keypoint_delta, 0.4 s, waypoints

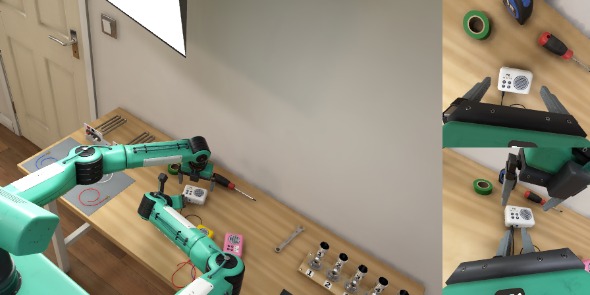R -5 1152 1001, 45 57 68, 87 -45 -20, 22. L 47 1134 1071, 4 99 16, 98 -1 -22, 110. Camera 1213, 8 66 75, 99 -13 0

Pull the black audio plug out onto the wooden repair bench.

R508533526500499500500499500 L499553498500501501500501501
